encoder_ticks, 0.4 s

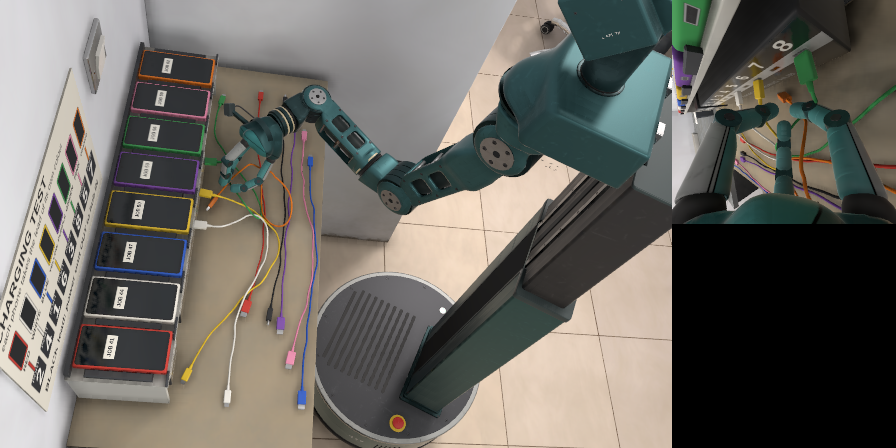R joints 17 16 86 87 -82 110, 537 88 52, 25 72 -65, -38 -54 -75, 16, tips 0 -16 152, 15 8 153, -14 8 152. Torso joints 663. Base. Camera 205 733 1228, 7 -49 -87, -89 -41 17
2245,2227,3031,3039,1117,3304,16,0,-16,152,15,8,153,-14,8,152,663,0,0,2048

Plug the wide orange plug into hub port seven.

2275,2222,3055,3060,1077,3273,17,0,-17,153,15,9,153,-13,8,152,663,0,0,2048
